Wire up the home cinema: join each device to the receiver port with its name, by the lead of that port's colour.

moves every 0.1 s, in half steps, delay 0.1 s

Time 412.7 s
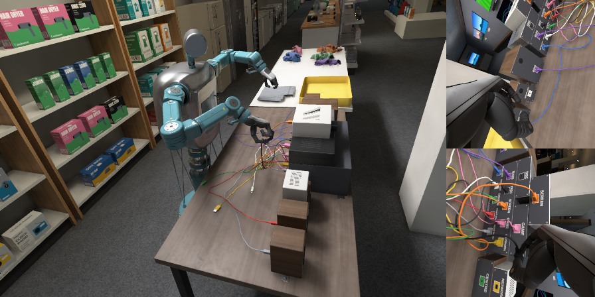C533 R532656496523577441593500537006t519532607i518561609m507544564e440624474 L565656663520596519432500573013t518473606i517434608m507457574e498612731

R544482597500460500500
R542482597500462500500
R542480597502462500500
R542480599502464500500
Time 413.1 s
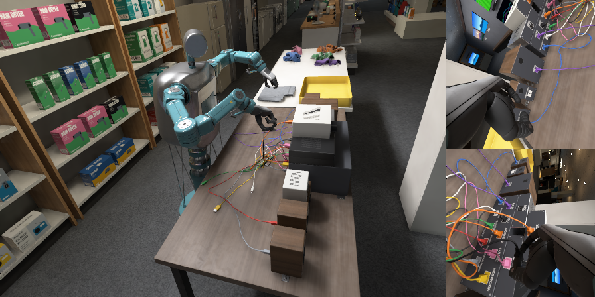C533 R542652517539577450579500561006t519532607i518561609m507545563e453624477 L565656663520596519432500573013t518473606i517434608m507457574e498612731

R544480599500464500500
R544484599500466500500e569492536
R542488597500468500500e568492541
R542502597500470498500e564500545
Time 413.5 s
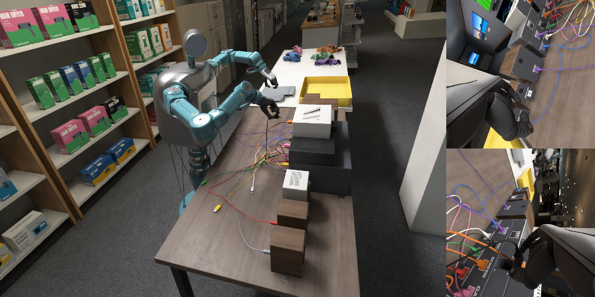C533 R551648539550578462560500580006t519532607i518561609m507545563e468624484 L565656663520596519432500573013t518473606i517434608m507457574e498612731

R542516597502472498500
R539536589502476500500
R534550577500478500500
R525552558500484500500
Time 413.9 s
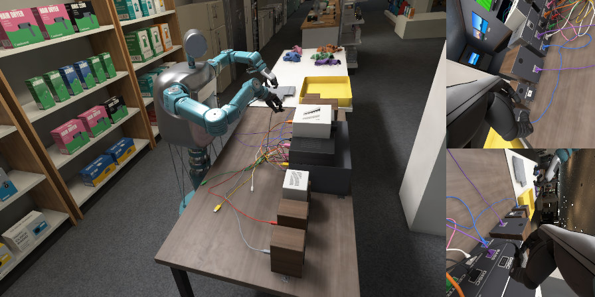C533 R560651560557578473543500591006t519532607i518561609m507545563e481625495 L565656663520596519432500573013t518473606i517434608m507457574e498613731

R515544539502488500500
R508526519
hold
hold
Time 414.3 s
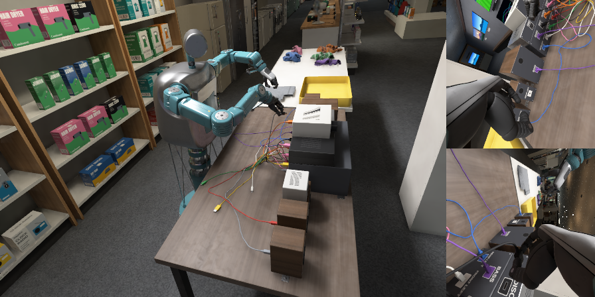C533 R564660569559578479534500594006t519532607i518561609m507545563e486630501 L565656663520596519432500573013t518473606i517434608m507457574e498613731

hold
hold
hold
R507506487498500500500 Lt500502500i500497500
R516512475496498500500 Lt499508500i499492499
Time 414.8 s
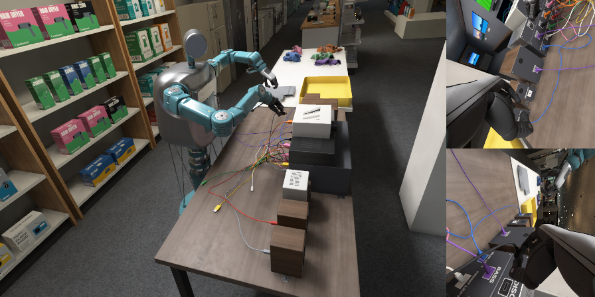C533 R564660569559578479534500594006t519532607i518561609m507545563e485630501 L565656663520596519432500573013t518473606i517434608m507457574e498613731

R521518468496496502500 Lt498513503i498487502
R525520466496494502500 L500500496t498511502
R523524466496494502500 L498500480502504498500
R520526470496496502500 L497502460505510494500
